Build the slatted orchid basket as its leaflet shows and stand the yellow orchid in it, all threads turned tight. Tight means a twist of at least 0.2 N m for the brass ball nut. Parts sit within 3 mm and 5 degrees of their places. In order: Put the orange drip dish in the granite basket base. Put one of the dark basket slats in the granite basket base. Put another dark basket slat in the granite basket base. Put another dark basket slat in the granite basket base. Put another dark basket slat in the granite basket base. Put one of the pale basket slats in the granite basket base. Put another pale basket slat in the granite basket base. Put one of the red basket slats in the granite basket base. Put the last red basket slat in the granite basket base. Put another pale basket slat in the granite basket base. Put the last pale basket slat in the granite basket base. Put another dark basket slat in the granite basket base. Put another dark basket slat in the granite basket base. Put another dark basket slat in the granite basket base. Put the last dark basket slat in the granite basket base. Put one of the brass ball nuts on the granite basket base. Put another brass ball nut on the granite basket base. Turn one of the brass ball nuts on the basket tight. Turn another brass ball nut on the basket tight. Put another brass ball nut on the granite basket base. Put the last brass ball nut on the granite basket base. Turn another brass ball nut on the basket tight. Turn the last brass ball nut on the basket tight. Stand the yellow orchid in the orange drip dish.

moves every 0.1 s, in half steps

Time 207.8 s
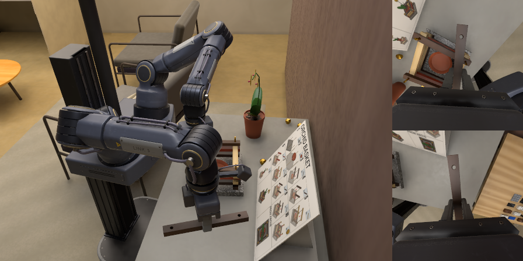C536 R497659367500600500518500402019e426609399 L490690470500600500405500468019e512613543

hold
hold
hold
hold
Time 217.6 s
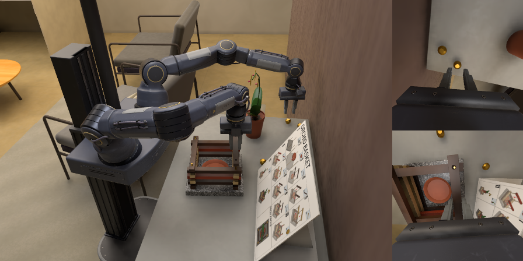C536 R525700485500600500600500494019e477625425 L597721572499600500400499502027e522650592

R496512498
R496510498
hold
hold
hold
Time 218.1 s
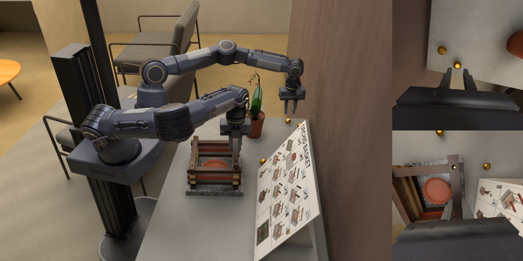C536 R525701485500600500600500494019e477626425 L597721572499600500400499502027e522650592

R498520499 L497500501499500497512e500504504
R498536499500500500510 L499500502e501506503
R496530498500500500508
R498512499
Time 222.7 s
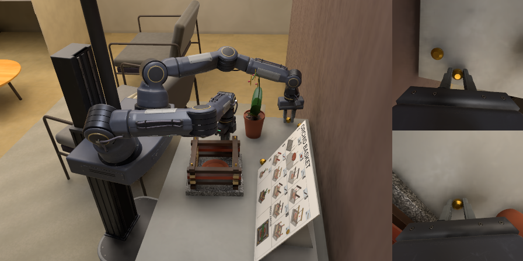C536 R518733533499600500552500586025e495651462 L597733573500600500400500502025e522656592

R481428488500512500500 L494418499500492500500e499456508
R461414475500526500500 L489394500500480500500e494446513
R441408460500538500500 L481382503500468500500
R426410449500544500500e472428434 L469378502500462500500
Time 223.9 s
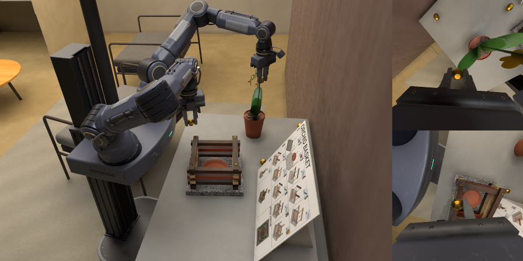C536 R483680500501600500598499519025e465609424 L559678576500600501423501436025e492610615

R523452421501538503500 L372496489499460502500
R560474421502540501500 L375502472499460502500e412430493
R583494423500542500500 L387502454499462502500e429438478
R600512425498544499500 L404502429499464502500e454448465
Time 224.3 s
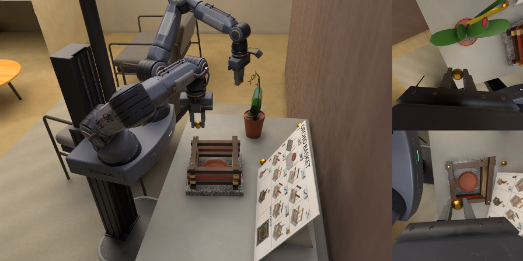C536 R494673483499600501599501489025e455607415 L533678570500600501445501417025e473595613

R603526431498546499500 L423502406497464501500e484464461
R604542434499548497500 L437502388498462499500e516482463
R597554441499544497500 L446506383498462499500e540496467
R576566454499532497500 L443512384497462501500e551502463
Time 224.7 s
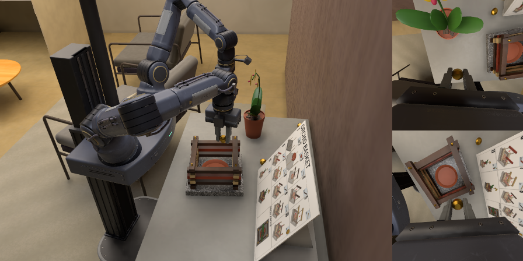C536 R515680469500600500590501457025e460613414 L519678549500600501469501405025e475590605

R555572467499520497500 L436516386497460501500e556504455
R529560484501510498500 L428520393498462499500e557504448
R511540496 L423524400498462499500e556506439
R502522501 L418530402498460499500e557508429
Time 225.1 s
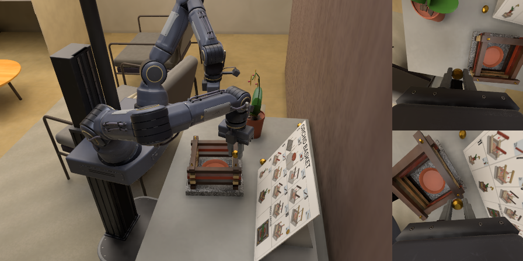C536 R523693464500600501586500448025e465620414 L505682526500600501498501400025e487591594

L419532409497462501500
L425534422497468501500
L435536438498472499500
L456532460500482500500
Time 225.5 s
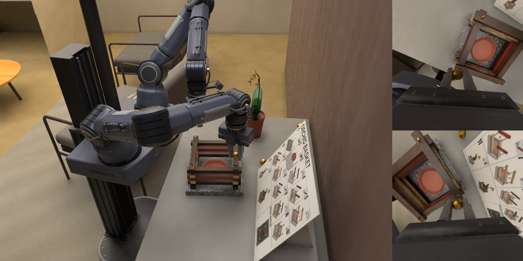C536 R523694464500600501586500448025e465621414 L490689510500600500522500402025e497592577

L475526478
L491514492
L496506498
hold
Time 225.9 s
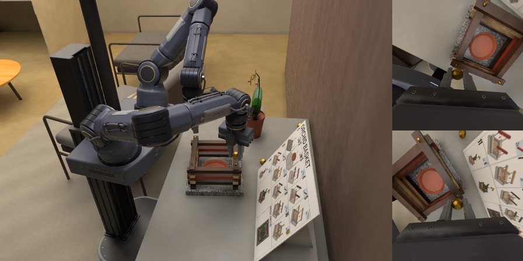C536 R523693464500600501586500448025e465621414 L487693507500600501525501403025e499593571

hold
hold
L499502502
R499500502 L500504504
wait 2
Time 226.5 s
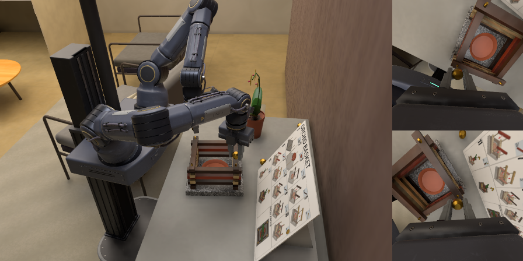C536 R523693465500600501586500448025e465621414 L487693507500600501525501403025e499593572

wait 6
R499508502497500501500 L496508500498500499500
R500516500 L494516499e511508500
R500524500 L496528500
R498530499 L498534499
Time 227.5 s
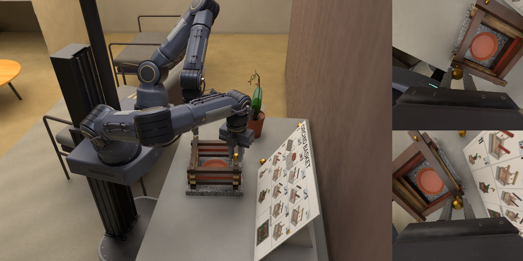C536 R524695465500600500586500448025e466622414 L486695507500600500525500403025e501595571

R497528501 L496530498
R497522501 L497522501
R497516501 L497516501
R497512501 L497512501
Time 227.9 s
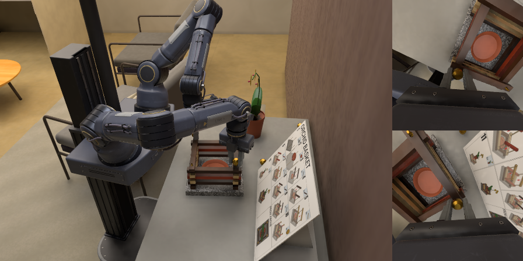C536 R524701465500600500586500448025e467624414 L486701507500600500525500403025e503597568

hold
L498508499497500501500
hold
hold
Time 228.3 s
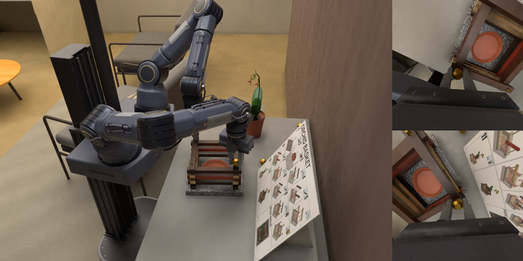C536 R524702465500600500586500448025e467624414 L486702507500600500525500403025e504598568

hold
hold
R497504501500532500500e502500501 L498502499500534500500
R498504499500564500500 L498504499501570498500
R497506501501588498500 L498504499500594500500e522528509
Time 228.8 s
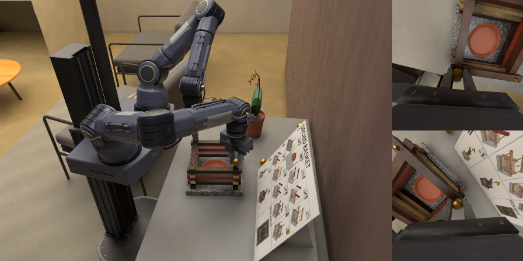C536 R524702465500600500566500425025e467623414 L486702507500600500492500400025e505599568

R497506501499604497500 L497504501500610500500
R497504501500610500500e498480514 L497504501500616500500e527536514
R497504501500610500500 L497504501500618500500
R497504501500612500500 L497504501500618500500e523536512
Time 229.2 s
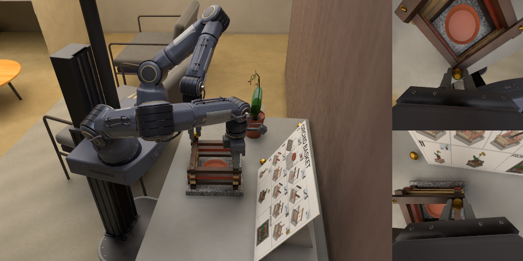C536 R524702465500600499492499400025e467618417 L486702507500600500420500440025e511606571

R497504501500612500500 L497504501500618500500
R497504501500608500500e500480515 L497504501500616500500e522536509
R499504502501610498500 L497504501500618500500
R499504502501610498500 L497504501500618500500e518536508
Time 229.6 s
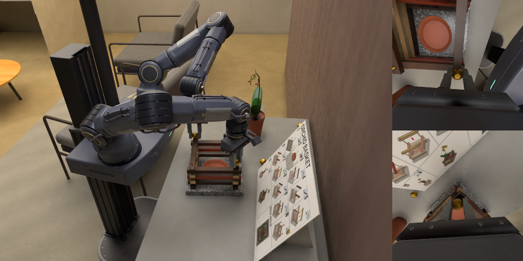C536 R524702465500600499423500437025e467613421 L486702507500600500402500520025e515613573

R499504502501612498500 L497504501500618500500
R499504502500610500500e498480519 L497502501500616500500e517536507
R499504502500608500500 L497502501500616500500
R499504502501612498500 L498502499500620500500e517536507
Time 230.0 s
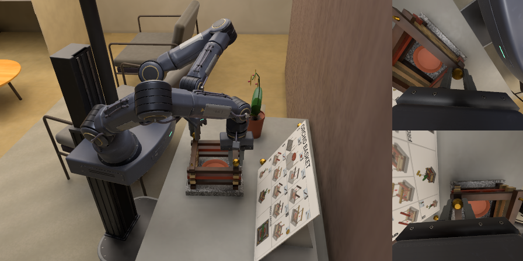C536 R524702465500600499401500512025e466609425 L486702507500600500452500588025e519620574

R499504502501610498510 L498504499500616500510
R499504502501596498500e499482522 L498504499500600500509
R499504502501572498500 L498504499500576500500
R499504502500512500500 L500502500500518500500e503508503
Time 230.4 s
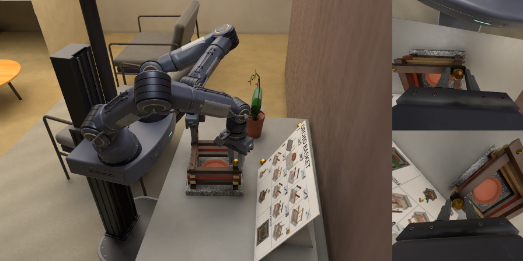C536 R524702465500600500426500567035e466605430 L486702507500600500514500599035e521626574

R497502501498452499500 L499502502500460500500
R498500499498412499500e501518478 L497502501500420500500
R498500499500396500500 L497502501500402500500
R498502499500388500500 L498500499500394500500e487468501
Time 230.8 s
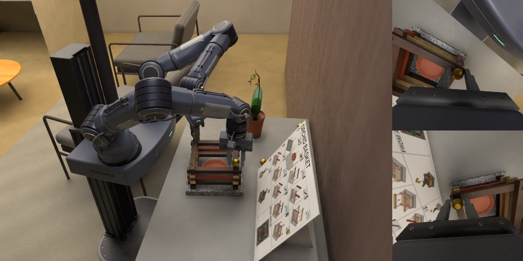C536 R524702465500600499400500508035e466608426 L486702507500600500456500590034e520623574

R497502501500388500500 L497500501500394500500
R497502501499390502500e501526477 L497502501500396500500e486470496
R498502499500386500500 L499502502500394500500
R498502499500388500500 L498502499500394500500e485470496
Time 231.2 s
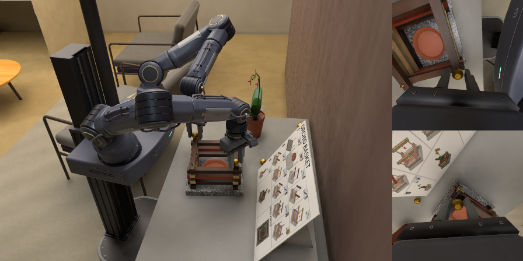C536 R524702464501600500427500432035e467613421 L487702507500600500406500533034e517616573

R497502501499388502500 L498502499500394500500
R497502501499390502500e503528482 L497502501500396500500e483470495
R498502499500388500500 L499502502500396500500
R498502499500388500500 L497502501500396500500e481470494
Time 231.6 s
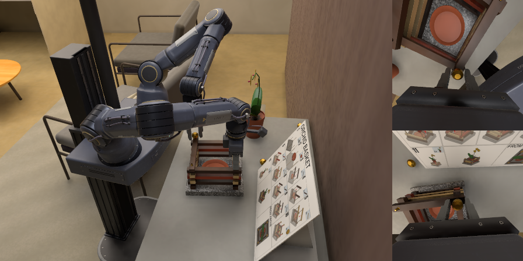C536 R524702464500600500500500400035e467618417 L486702507500600500409500458034e513610572

R497502501500388500500 L498500499500396500500
R499500502500388500500e504526486 L497502501500396500500e480472491
R497500501500386500500 L497502501500394500500
R500502500498390499500e503524488 L497502501500396500500
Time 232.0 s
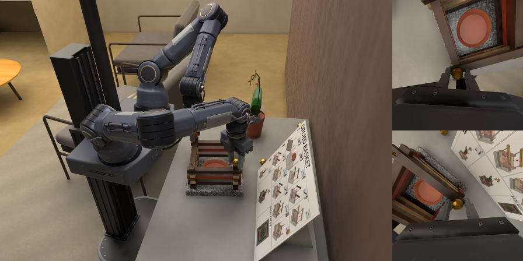C536 R524702465500600500566500425035e467623414 L486702507500600500456500410034e509603569

R497502501498390499500 L500500500500398500500
R497502501499390502500 L498502499500398500500e479476493
R499502502499388502500 L497502501500396500500
R499502502500390500500e503522493 L497502501500396500500
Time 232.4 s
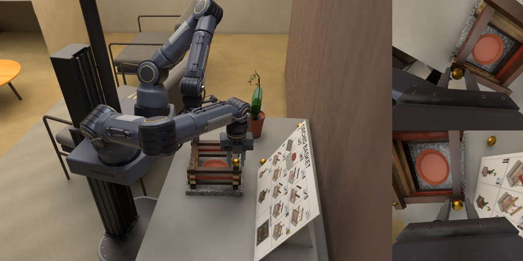C536 R524702465500600499600500507035e468628413 L486702507500600500539500408034e504598567

R498500499500394500465 L499500502500398500466
R498502499500400500500e501520492 L498502499500406500500e479480493
R499502502500424500500 L498502499500430500500
R499502502500484500500 L499502502500488500500
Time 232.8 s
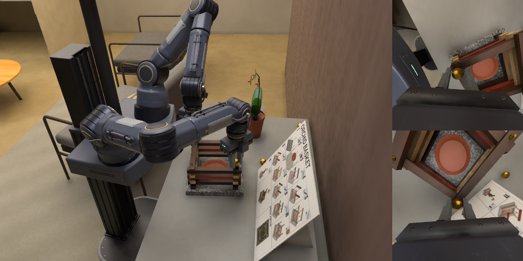C536 R524702464500600500577500563025e468632411 L486702507499600500583501444026e500593565

R497500501501546498500e497490501 L499500502498548499500
R497500501500586500500 L499502502498586499500e522520516
R497500501500602500500 L499502502500602500500
R499500502498610499500e499478508 L500502500500610500500e525526517
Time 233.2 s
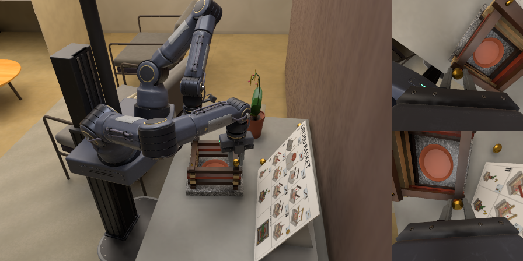C536 R524702464500600500600500504025e468629412 L486702507499600500533501406025e503597566

R499500502498610499500 L500502500498612499500
R499500502501612498500 L500502500498612499500e525530517
R499500502501614498500 L500502500498614499500
R499500502500610500500e498478510 L500500500498612499500e523532517
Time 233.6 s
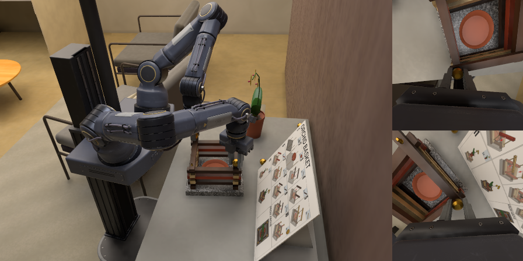C536 R524702464500600500571500429025e468624414 L486702507500600501452500412025e508603569

R499500502500612500500 L500500500498612499500
R499500502499612497500e497476512 L498500499500610500500e520532513
R499500502499610497500 L498500499499610502500
R500500500500610500500 L499500497499612502500
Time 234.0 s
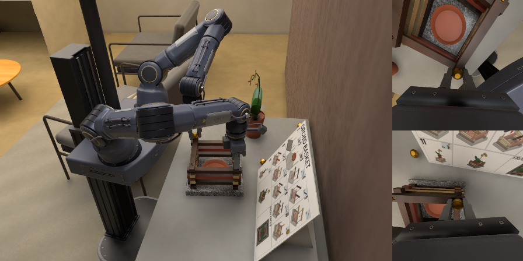C536 R524702465500600500497500400025e467619417 L486702507500600501403500474025e513610572

R500500500500612500500e499476517 L499500497499612502500e519532510
R500500500501614498500 L498500499499612502500
R500500500501612498500e497476516 L498500499499612502500e518534510
R500500500498612499500 L496500498499612502500
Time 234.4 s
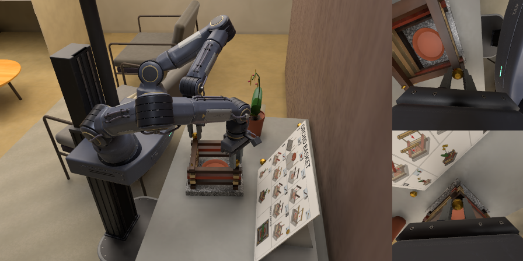C536 R524703465500600500424500434025e467614420 L486702507500600500416500554025e517617573

R500500500498610499500e498476521 L496500498499610502500e514534508
R500500500499612497500 L496500498499612502500
R500500500501610498500 L496500498499610502500e513532506
R500500500501612498500e498476521 L496500498500612500500
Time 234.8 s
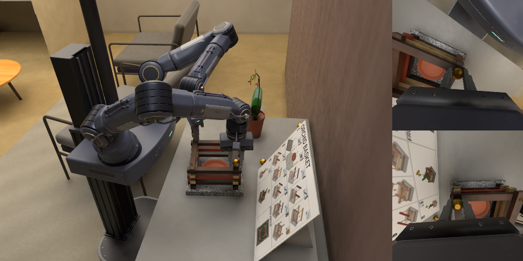C536 R524703465500600500401500511025e466609425 L487702507500600500482500598025e520624574

R498500499499610497510 L496500498500610500510
R498500499499598497509 L496500500500600500509e509528504
R498500499500582500500 L496500500500582500500
R498500499500548500500 L496500500500548500500
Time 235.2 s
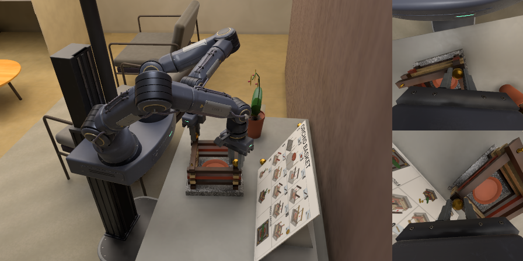C536 R524702464499600500428500570034e466605430 L487702507500600500546500589025e522630575

hold
hold
L497500501500500500500
hold
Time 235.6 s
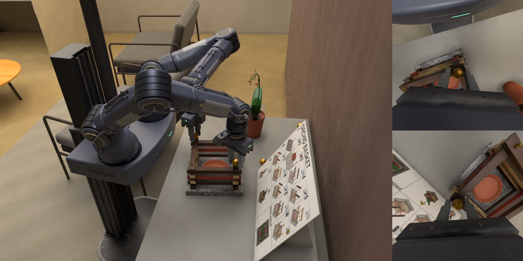C536 R524702464500600500430500571034e466604430 L486702507500600500549500587034e522630575

L497502501
hold
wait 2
R499500502501470498500 L497502501502468501500
R498500504501436498500 L499502502502432501500
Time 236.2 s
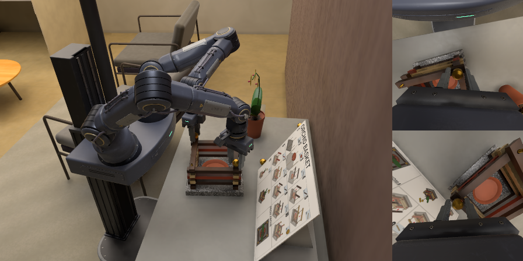C536 R524702465501600500420500560034e466604430 L486702507500600501535499594034e522629574

R497500501500410500500 L500502500500408500500e491476501
R497502501500396500500 L498502499500396500500
R498502499500390500500e502524475 L497502501500388500500e489472500
R497502501500390500500 L498500499500388500500
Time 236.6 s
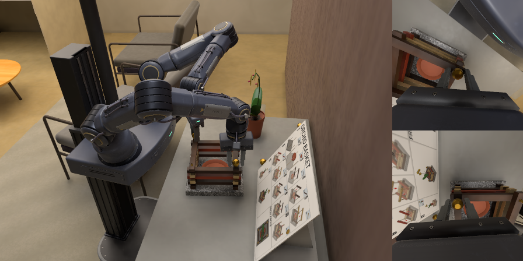C536 R524702465500600500401500488034e466608425 L486702507500600500459500591034e520624574

R497500501500388500500 L498502499500388500500e486468498
R498500499498390499500 L500502500501390498500
R498502499498388499500e502526479 L497502501501388498500e484468497
R499502502500388500500 L497500501500390500500
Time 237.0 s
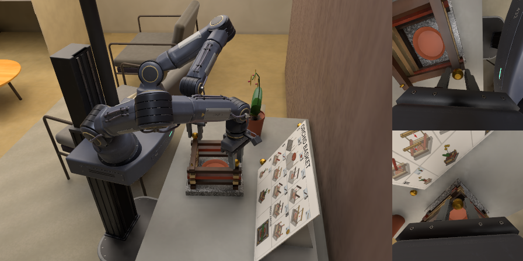C536 R524702465500600500442500419034e466613421 L486703507500600500405500532034e517617573

R497502501500388500500 L497502501500388500500e484468497
R497500501500390500500e503524482 L497502501500390500500
R497500501498388499500 L497502501500388500500
R500502500498390499500e504524486 L500502500500390500500e478466495
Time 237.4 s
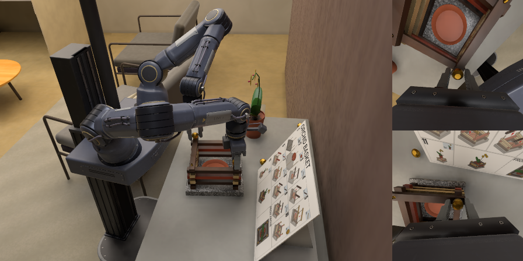C536 R524702465501600500519500402034e467618417 L486703507500600500412500453034e513610572

R497502501500388500500 L498500499500388500500
R498502499500388500500e504526486 L498500499500388500500e477470492
R497500501498390499500 L497502501500390500500
R499502502498388499500e504524491 L497502501500386500500e477470492
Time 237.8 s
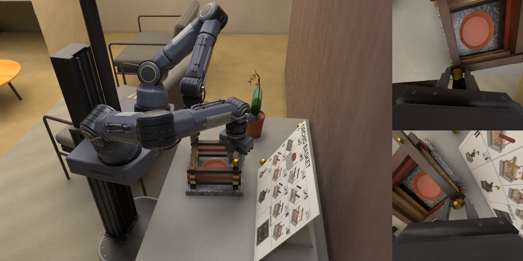C536 R524702465500600500579500439034e467623414 L486703507500600500464500407034e509603569

R499502502500388500500 L499502502500386500500
R498502499500388500500e502524490 L499502502500388500500
R498500499498386499500 L497502501500388500500
R497502501498390499466e503520493 L497500501501392498466e475474487
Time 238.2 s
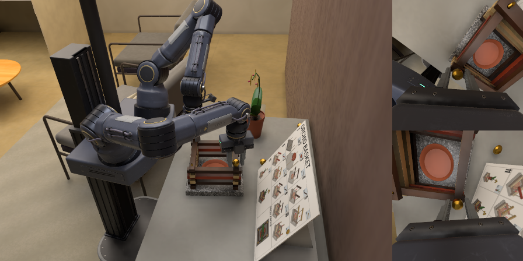C536 R524702465501600500596500527034e468628412 L486703507500600500554500416034e503597567

R499500502500400500500 L497500501501402498500
R497502501500426500500 L498502499500424500500
R497500501500484500500 L497502501500482500500
R497502501500546500500e501494503 L499502502500546500500e512512512
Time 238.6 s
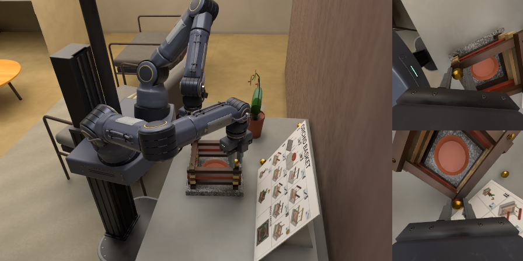C536 R524702465500600500583500556026e468630411 L486702507500600500578500438025e500593564

R499502502500586500500 L500502500499588502500
R500502500500606500500e499482508 L500502500500606500500
R500502500500610500500 L500502500500610500500
R497502501500610500500e498478510 L500502500500612500500e527530518
